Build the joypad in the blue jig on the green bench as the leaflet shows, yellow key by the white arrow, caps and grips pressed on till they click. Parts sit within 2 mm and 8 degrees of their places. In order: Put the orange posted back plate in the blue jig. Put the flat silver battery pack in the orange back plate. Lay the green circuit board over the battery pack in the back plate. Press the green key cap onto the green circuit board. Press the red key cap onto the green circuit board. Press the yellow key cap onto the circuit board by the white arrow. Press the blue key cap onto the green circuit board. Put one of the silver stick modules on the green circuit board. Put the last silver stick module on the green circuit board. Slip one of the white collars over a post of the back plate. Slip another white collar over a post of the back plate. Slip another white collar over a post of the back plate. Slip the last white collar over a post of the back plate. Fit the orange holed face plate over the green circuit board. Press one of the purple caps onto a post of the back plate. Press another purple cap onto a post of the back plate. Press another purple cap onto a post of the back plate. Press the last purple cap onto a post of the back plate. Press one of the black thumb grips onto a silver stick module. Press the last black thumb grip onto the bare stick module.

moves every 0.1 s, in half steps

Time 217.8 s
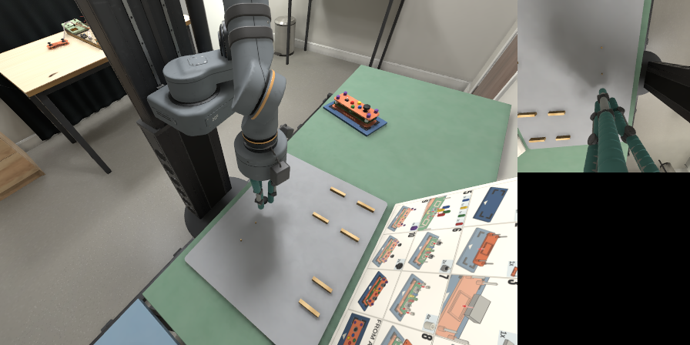C551 R495625328499600499400499492019e489512373

R565492589e521486569
R565492589
R565494589503498499500
R567494588
R567494588
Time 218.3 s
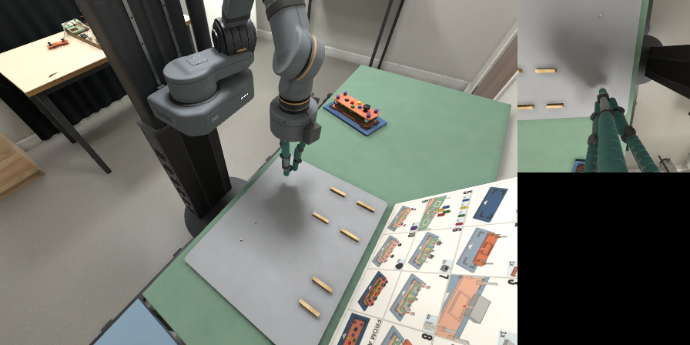C551 R514623355499600500400499492019e495508391

R566492590
R566492592501500498500
R566494590
R565494589
R565494589
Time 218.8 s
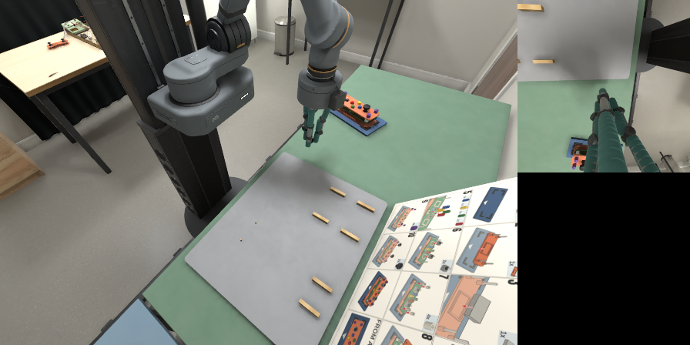C551 R532621379499600500400499492019e500506407

R566494590e515508553
R566494590
R565492589
R565492587
R566494590
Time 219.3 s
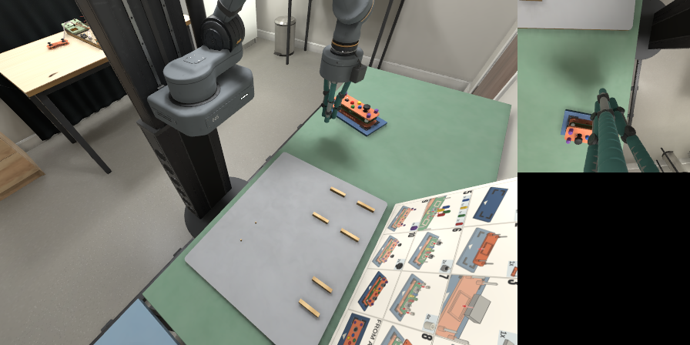C551 R549619403499600499400499492019e506509420

R566494592
R565494589
R564494587
R561494583
R551498570
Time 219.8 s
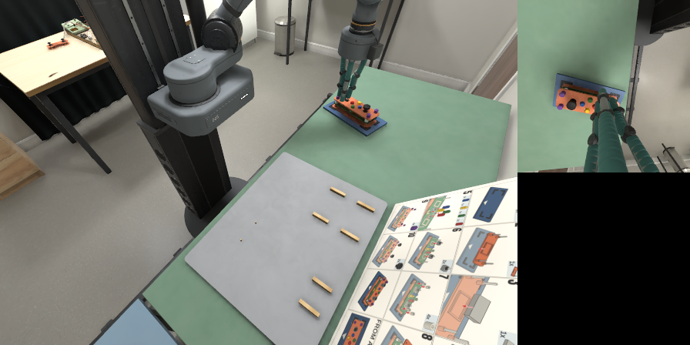C551 R566617427499600499400499492019e515513431

R543502555503498497500
R532506541
R524512529
R512518517
R506520507
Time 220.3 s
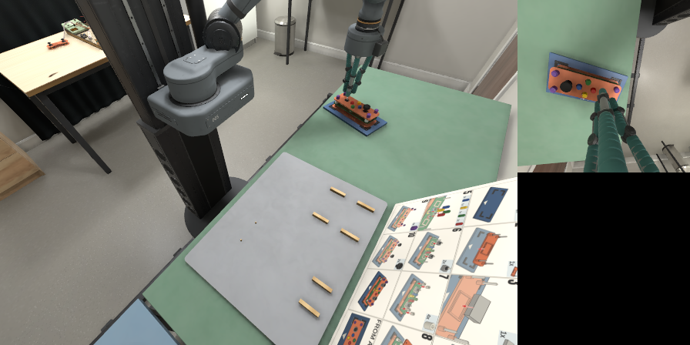C551 R572620436500600500400500491020e521518435

R501512503
R500504500500502500490
hold
R500500500500500500500
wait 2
R500502500
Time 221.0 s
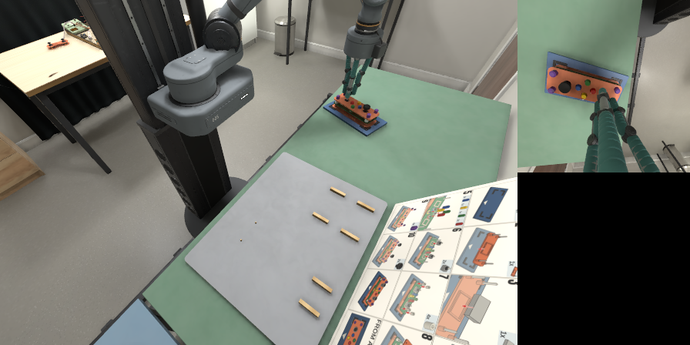C551 R572621436500600500400500491021e521519436

R500504500
R501506503
R501506503
R500506500
R500508500
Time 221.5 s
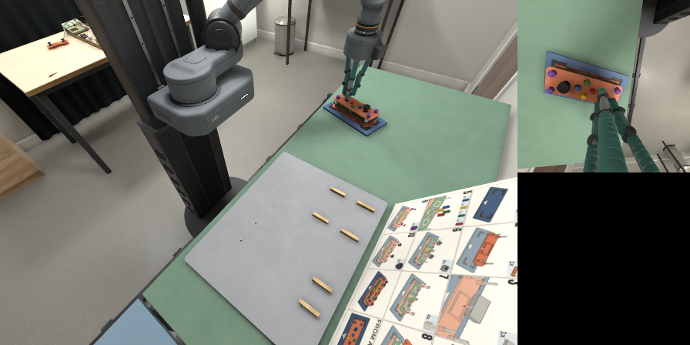C551 R572623436500600500400500491021e522519436

R500510500e498510504
R500512500
R500512500
R500512500
R500518500
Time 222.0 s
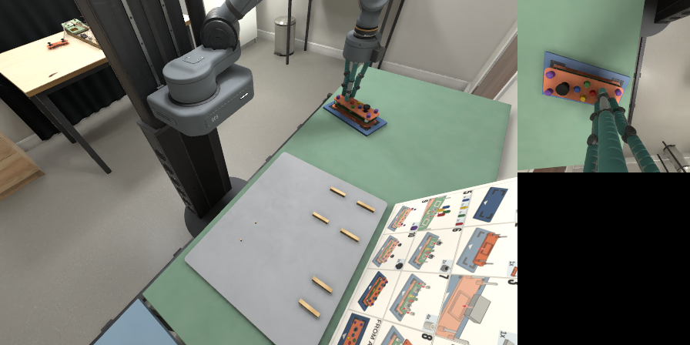C551 R572624436500600500400500491021e522521436

R500522500
hold
R500516500
R500512500
R500508500
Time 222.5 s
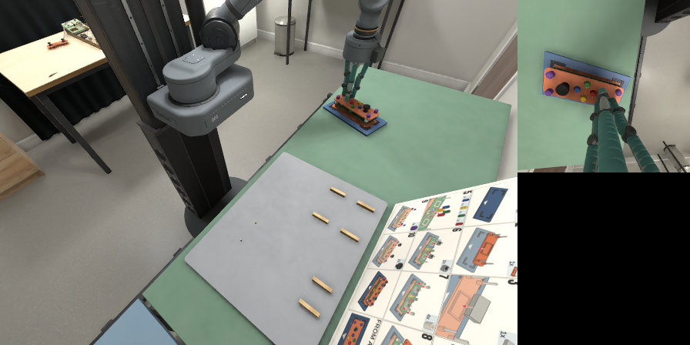C551 R572625436500600500400500491021e522521436

R498504499
R498500499
hold
hold
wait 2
R499500502500500500510
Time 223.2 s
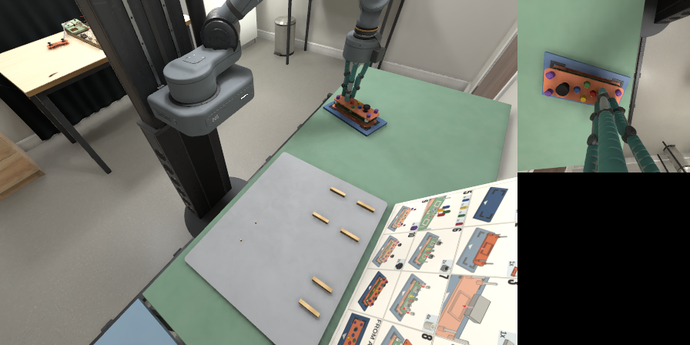C551 R572625436500600500400500491021e522521436

hold
hold
hold
hold
hold
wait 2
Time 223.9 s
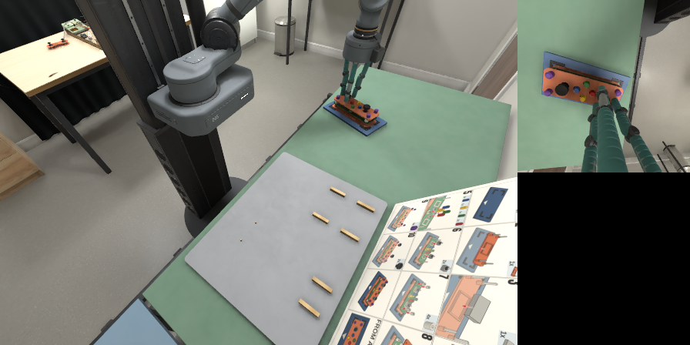C551 R572625436500600500400500491031e522521436

R501480498
R500458500
R500440500
R500436500500500500540
R500438500500500500540
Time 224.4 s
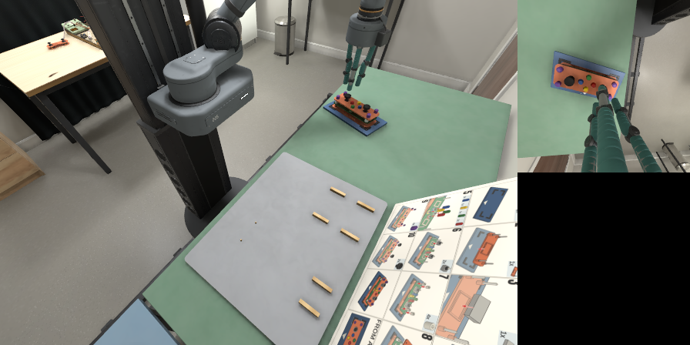C551 R572612436501600500400501491034e518515436

R500444500499500502540
R500458500499500502540
R500474500501500503540
R500488500500500500536
R500496500500500500500
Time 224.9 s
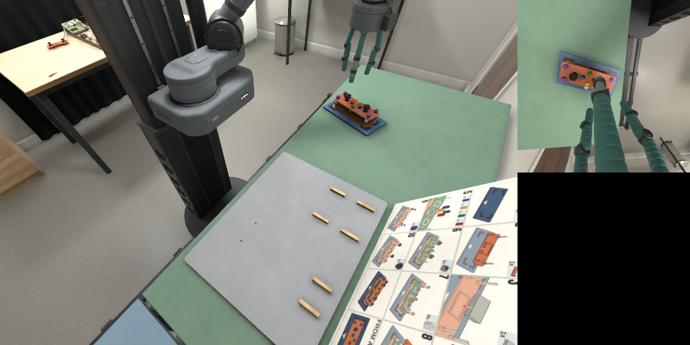C551 R572603436500600500400500491076e516512435

R500500500
hold
hold
hold
hold
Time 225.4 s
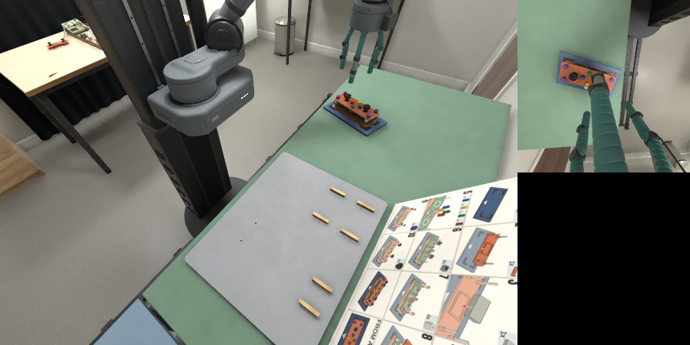C551 R572603436500600500400500491090e516512435

hold
hold
hold
hold
hold
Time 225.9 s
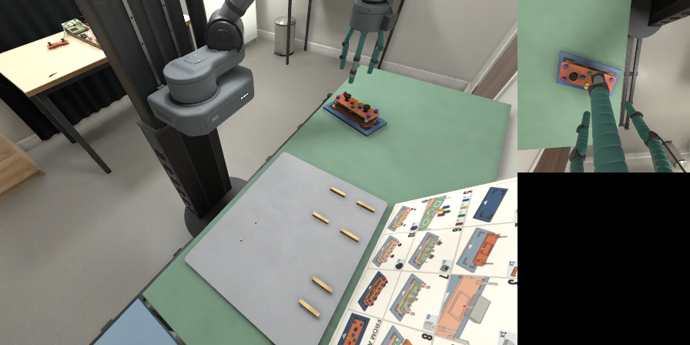C551 R572603436500600500400500491090e516512435

done
